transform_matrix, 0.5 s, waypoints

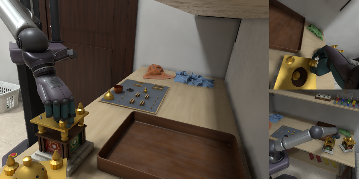R 759 -7 169, 0 0 -100, 97 26 0, 16, tips 11 25 125, 19 67 126, 7 44 70, -10 40 63, -22 41 56. Camera 1263 -112 472, -77 52 -37, 53 84 8
matrix: -0.258 0.966 -0.005 0.759 0.966 0.259 0.002 -0.007 0.003 -0.004 -1.000 0.169; gripper: 0.016; thumb: 0.011 0.025 0.125; index: 0.019 0.067 0.126; middle: 0.007 0.044 0.070; ring: -0.010 0.040 0.063; little: -0.022 0.041 0.056

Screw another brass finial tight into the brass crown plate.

matrix: -0.259 0.966 -0.005 0.760 0.966 0.259 0.002 -0.007 0.003 -0.004 -1.000 0.169; gripper: 0.000; thumb: 0.008 0.044 0.124; index: 0.024 0.048 0.123; middle: 0.007 0.044 0.069; ring: -0.010 0.041 0.063; little: -0.021 0.041 0.055
